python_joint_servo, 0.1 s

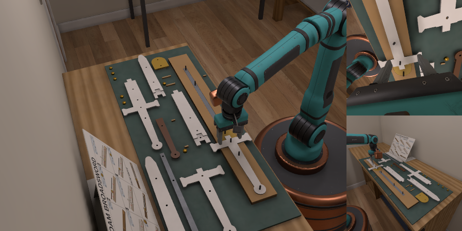R joints -29 -6 107 0 79 108, 523 256 92, 0 0 -100, 98 19 0, 68. Base. Camera 812 1183 1167, -7 -71 -70, -99 15 -5
arm.servo_j([-0.506, -0.111, 1.871, 0.002, 1.378, 1.884])
arm.gripper.move(0.068)
base.move(0.000, 0.000, 0.000)

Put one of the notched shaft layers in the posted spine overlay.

arm.servo_j([-0.387, -0.094, 1.852, -0.002, 1.383, 1.766])
